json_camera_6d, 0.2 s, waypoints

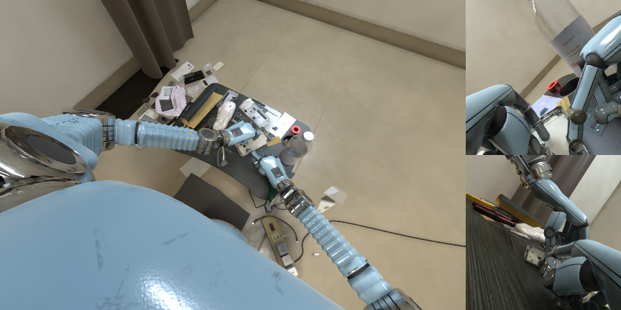R 107 44 691, -21 17 96, -34 -94 9, 0, tips 34 119 86, 32 166 127, 6 63 69, -9 58 62, -21 58 56. L 80 -65 695, 14 25 96, -87 49 0, 3, tips 15 -68 127, 16 -107 127, 7 -68 81, -9 -63 72, -20 -61 62. Camera 925, 0 -36 -93
{"right": {"position": [0.107, 0.044, 0.691], "rotation": [-0.918, 0.307, -0.249, -0.338, -0.937, 0.091], "gripper": 0.000, "thumb": [0.034, 0.119, 0.086], "index": [0.032, 0.166, 0.127], "middle": [0.006, 0.063, 0.069], "ring": [-0.009, 0.058, 0.062], "little": [-0.021, 0.058, 0.056]}, "left": {"position": [0.080, -0.065, 0.695], "rotation": [0.474, 0.832, -0.288, -0.869, 0.494, -0.001], "gripper": 0.003, "thumb": [0.015, -0.068, 0.127], "index": [0.016, -0.107, 0.127], "middle": [0.007, -0.068, 0.081], "ring": [-0.009, -0.063, 0.072], "little": [-0.020, -0.061, 0.062]}}

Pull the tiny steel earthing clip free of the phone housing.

{"right": {"position": [0.110, 0.054, 0.700], "rotation": [-0.922, 0.305, -0.239, -0.345, -0.927, 0.145], "gripper": 0.000, "thumb": [0.034, 0.119, 0.086], "index": [0.030, 0.146, 0.137], "middle": [0.006, 0.063, 0.069], "ring": [-0.010, 0.058, 0.063], "little": [-0.020, 0.058, 0.056]}, "left": {"position": [0.080, -0.064, 0.696], "rotation": [0.473, 0.832, -0.289, -0.869, 0.494, 0.000], "gripper": 0.005, "thumb": [0.015, -0.067, 0.128], "index": [0.016, -0.107, 0.127], "middle": [0.007, -0.069, 0.081], "ring": [-0.009, -0.063, 0.071], "little": [-0.021, -0.061, 0.062]}}
